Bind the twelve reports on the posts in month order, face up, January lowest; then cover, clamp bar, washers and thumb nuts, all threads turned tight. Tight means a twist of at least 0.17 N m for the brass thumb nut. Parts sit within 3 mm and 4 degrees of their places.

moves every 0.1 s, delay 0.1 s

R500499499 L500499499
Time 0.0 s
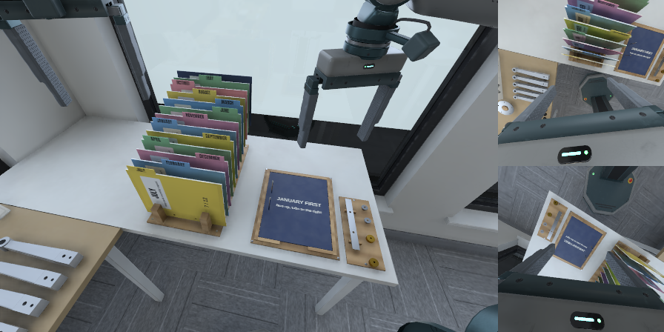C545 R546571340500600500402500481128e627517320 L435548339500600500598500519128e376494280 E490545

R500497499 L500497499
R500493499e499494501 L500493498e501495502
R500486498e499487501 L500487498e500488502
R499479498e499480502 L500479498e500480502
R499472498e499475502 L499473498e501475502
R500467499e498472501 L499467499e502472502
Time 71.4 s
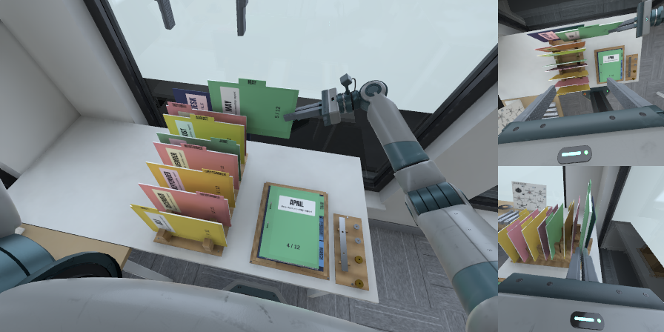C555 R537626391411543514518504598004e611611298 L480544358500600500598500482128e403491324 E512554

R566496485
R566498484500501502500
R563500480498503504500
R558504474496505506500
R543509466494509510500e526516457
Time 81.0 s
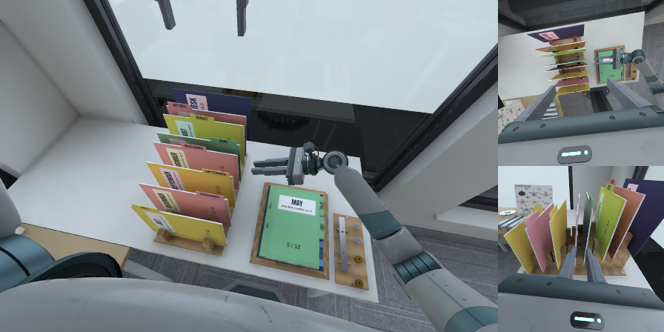C555 R503653357409539517522509597023e603639271 L480545358500600500598500482128e403491325 E512554

R487502505
R493500501
R498500499500500500500
hold
hold
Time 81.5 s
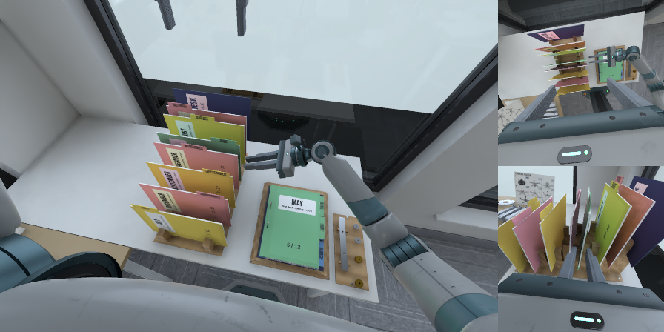C555 R497654361411543515518504598023e599637277 L480544358500600500598500482128e403491325 E512554

hold
hold
hold
R494501500
R488504502
R478509505
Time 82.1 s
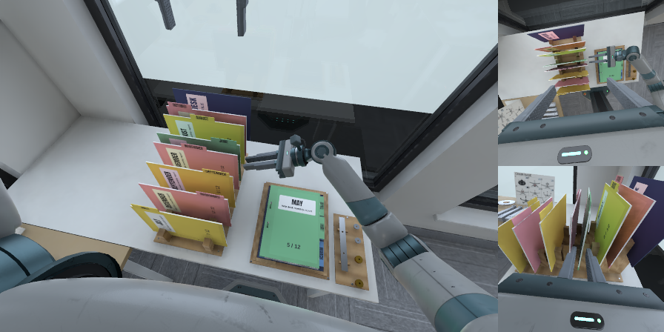C555 R497654361411543515518505598023e598637277 L480545358500600500598500482128e403491325 E512554

R472511507
R472511507
R477508505
R487505502
hold
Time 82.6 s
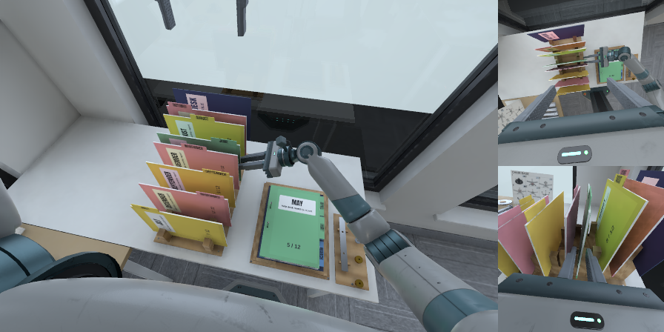C555 R487659364411542514518505598023e590638280 L480545358500600500598500482128e403491325 E512554

hold
R501498499500500501477
hold
hold
hold
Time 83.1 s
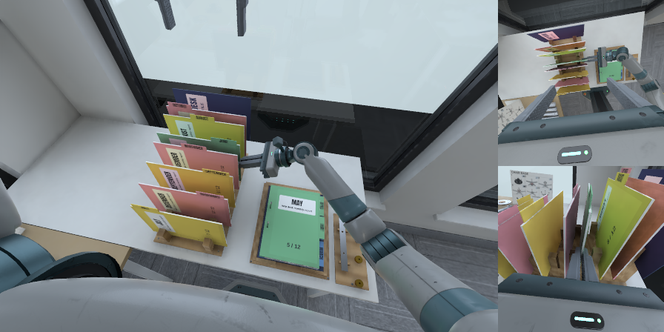C555 R485659364410542514518505598004e588638281 L480545358500600500598500482128e403491325 E512554

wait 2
R509492498
R519483496
R533471494
R544462492
R551458491
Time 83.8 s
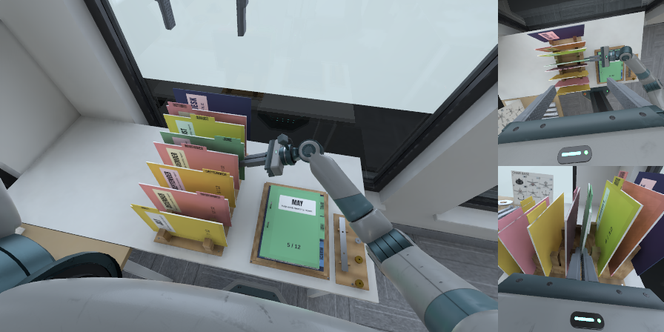C555 R490655363411543514518505598004e593637280 L480545358500600500598500482128e404491325 E512554

R555458490
R558463489
R560470488
R563478488
R564485487
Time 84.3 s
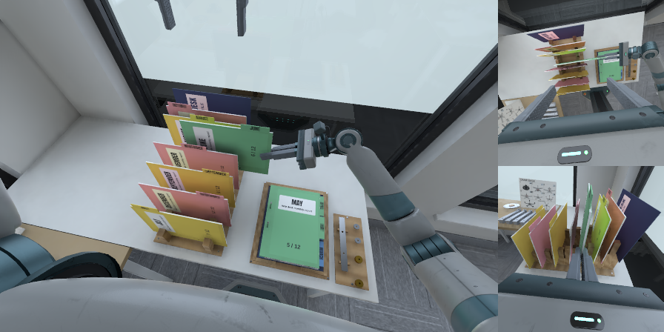C555 R514640360411543514518505598004e611631276 L480545358500600500598500482128e403491325 E512554

R565491486
R566495485
R566496485
R566497485500501501500
R564500482499503503500
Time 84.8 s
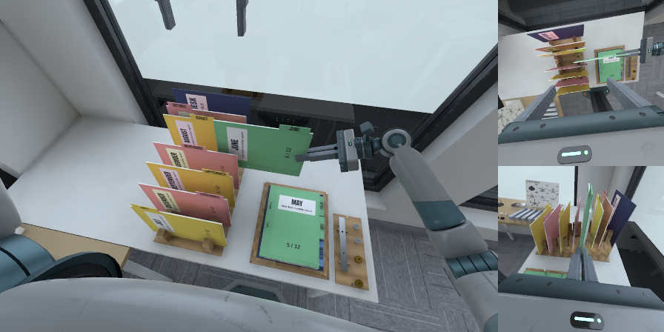C555 R544636354411542514518505598004e630624263 L480544358500600500598500482128e403491325 E512554

R560503479497505505500
R546507475494508510500
R531510473492511513500
R514513473490513516500
R503513474489514516500
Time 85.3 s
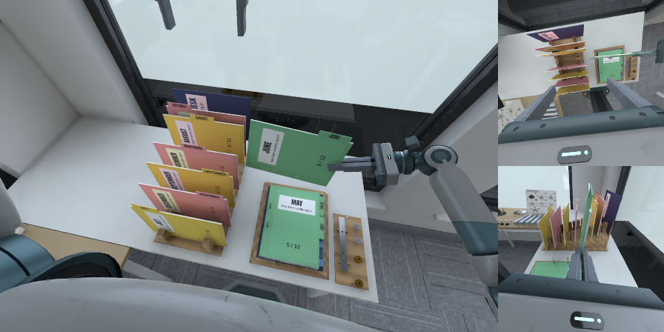C555 R565638346408535520526513596004e637624249 L480544358500600500598500482128e403491325 E512554

R497513475489514516500
R496513475490514516500
R496514475490513517500
R496514475490513517500
R496514476490513517500
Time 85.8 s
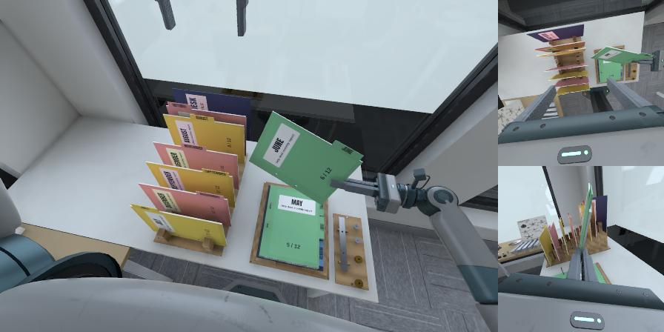C555 R566645335409516537541538583004e633632223 L480544359500600500598500482128e403491325 E512554

R496514476490514516500
R495514477490514516500
R494514476490514516500
R492514477490513516500
R491515477491513516500
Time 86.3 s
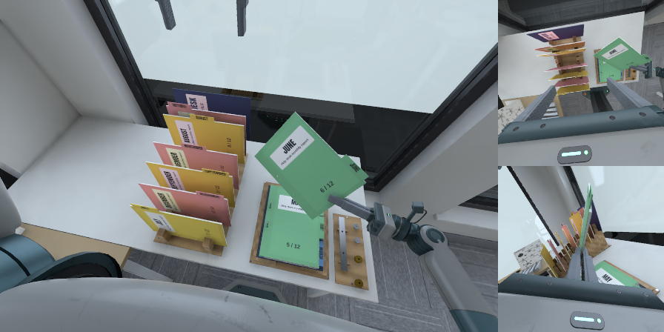C555 R564651326415504553545558567004e626636206 L480544359500600500598500482128e403491325 E512554

R488515478491513516500
R487515478491514517500
R485515478490514517500e453510460
R483515479490514516500
R481516479490514516500
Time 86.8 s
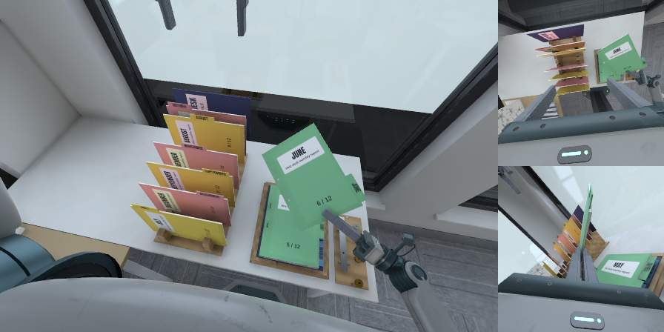C555 R560658317429495570541578547004e610640187 L480545359500600500598500482128e403491325 E512554

R479516480491513516500
R477516480491513516500
R476517480491513516500
R475517479491514516500
R474517479491514516500
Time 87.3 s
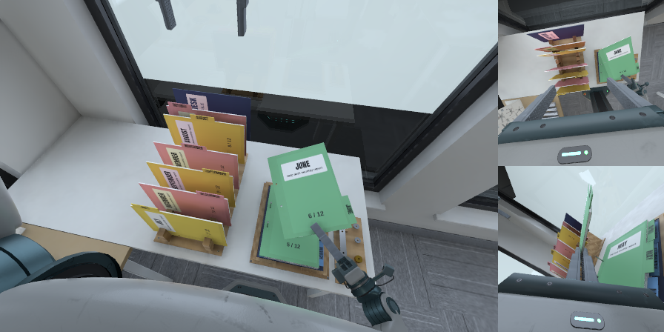C555 R551667308449493586527594523004e583641169 L480545359500600500598500482128e403491326 E512554

R474518480491514515500
R474520480491513515500
R476525480492513515500
R478528481493512514500
R484526486495509510500
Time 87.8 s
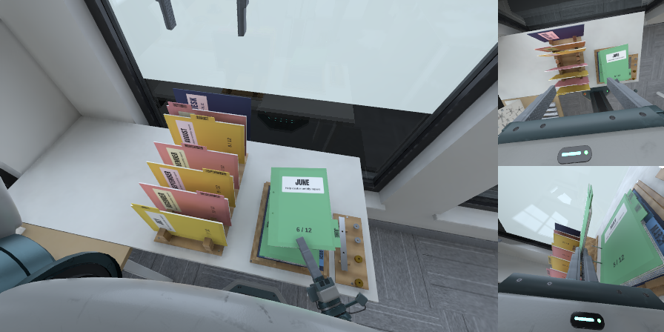C555 R541675300467497594509599506004e561638161 L480545359500600500598500482128e404491326 E512554

R490520492497505506500
R496512497
R499506499
hold
hold
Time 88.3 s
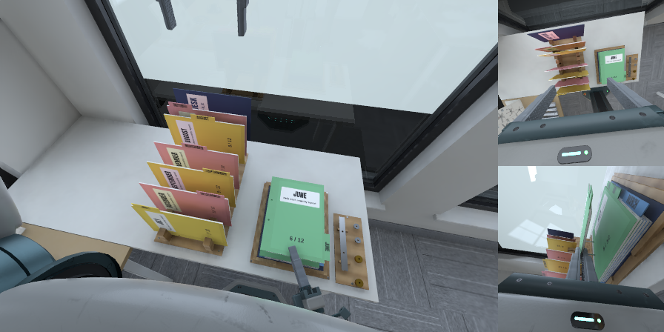C555 R537684297475500597500600500004e549636161 L480545359500600500598500482128e404491326 E512554

hold
hold
R501501498
R501504498
R501506498
R501507499
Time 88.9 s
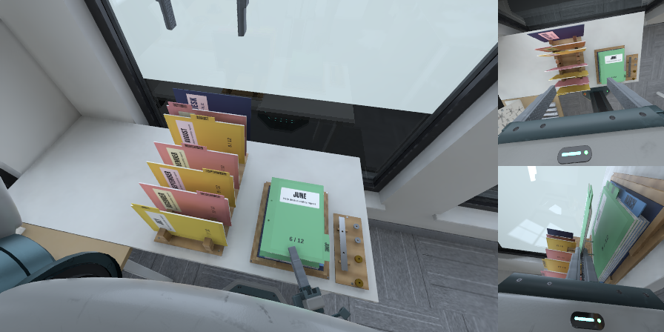C555 R537685297475500597500600500004e549637162 L480545359500600500598500482128e404491326 E512554

R501507499
R501506499
R500504499
hold
hold
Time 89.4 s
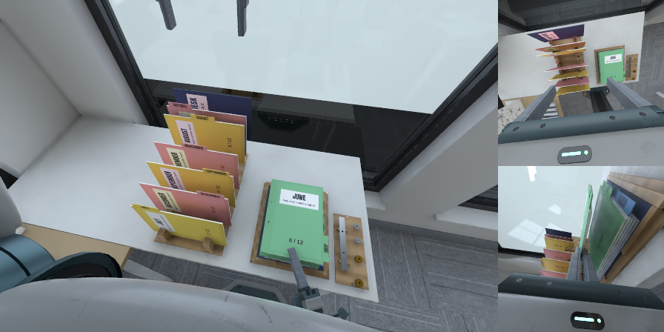C555 R537688297475500597500600500004e548638163 L480545359500600500598500482128e404491326 E512554

hold
R501502499501500499500
R501506499500500499500
R501512499499500498500
R500516499499500498500
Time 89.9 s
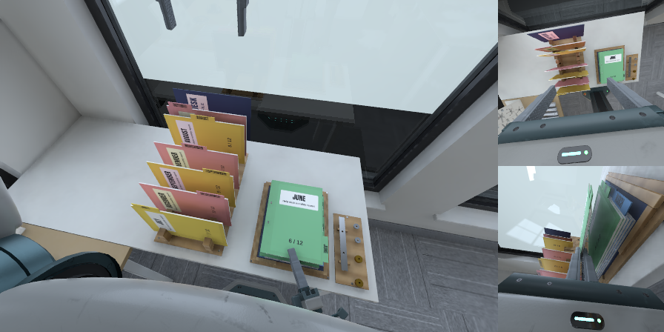C555 R537689297475501597501600499004e548638163 L480545359500600500598500482128e404491326 E512554

R500516499499500498500
R500512499498500499510
hold
R501500498
R504499492
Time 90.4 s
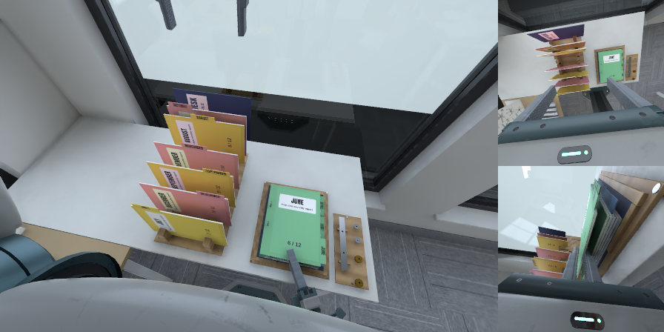C555 R537695297475504597503600496014e548639165 L480545359500600500598500482128e404491326 E512554

R508499484
R514498473
R518498464
R522497459
R520496460501500499500
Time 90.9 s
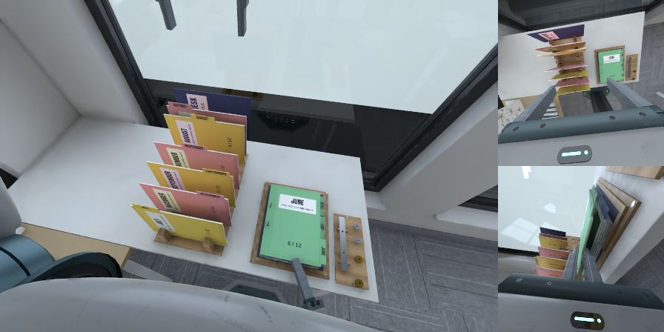C555 R542694288475505597503600496014e550636160 L480545359500600500598500482128e404491326 E512554

R511489472502498497500
R499481487504495494500
R488469498507491491500
R481461502509488488500
R478460503511486486500
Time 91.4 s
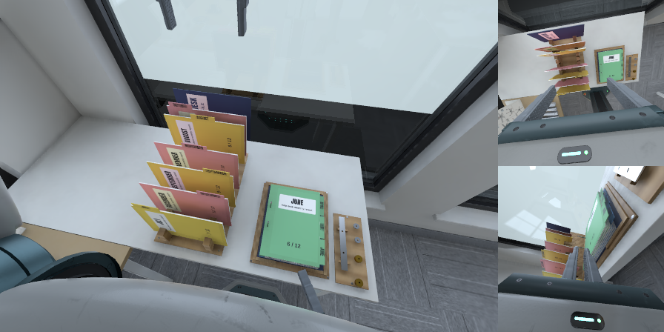C555 R543687280469502595511599502014e554630153 L480545359500600500598500482128e404491326 E512554

R477464504511485485500
R477471505511485484500
R477477506511485484500
R478483507511485485500
R478487508511484485503
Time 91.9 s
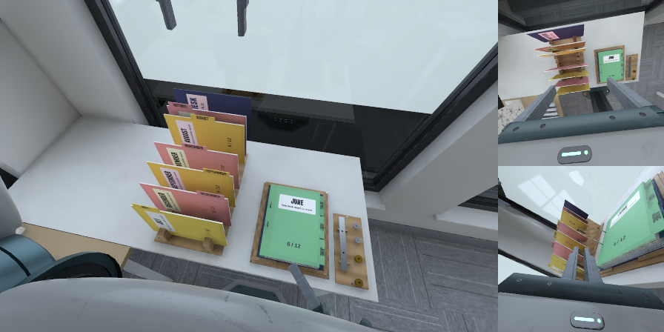C555 R533674282449497586531593522014e564630152 L480545359500600500598500482128e404491326 E512554

R478490508511484485500
R479493509511485485500
R479496508511485485500
R479497509511485485500
R479498508511485484500
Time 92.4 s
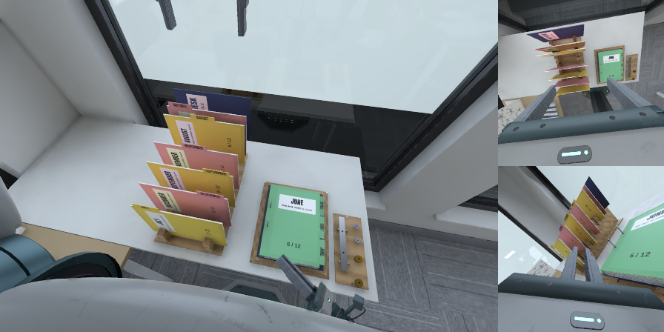C555 R524670286430497572542579544017e577635160 L480545359500600500598500482128e404491326 E512554

R479498509511485484503
R480499508510485484500
R480499509510485484500
R481500508510485484500
R481499508511485485500
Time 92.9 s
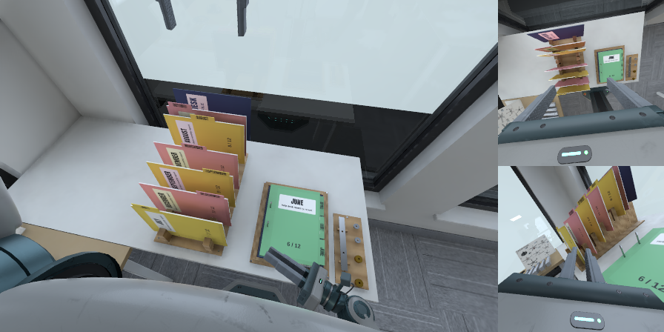C555 R515670290416505555547559566020e589641172 L480545359500600500598500482128e404491326 E512554

R481500508510485485500
R481500508510485485500
R481500509510485484500
R482500509511485484503
R481500509511485484500e508511542
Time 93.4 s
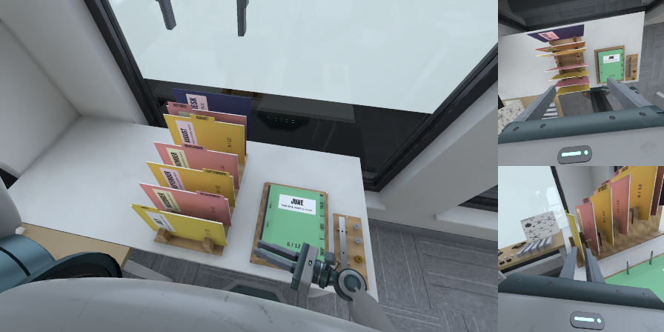C555 R506670294409517537541537583020e599645189 L480545359500600500598500482128e403491326 E512554

R481501509511485484500
R479501509510485485500
R477502510510486485500
R472504511510486485500
R468505511509487486500
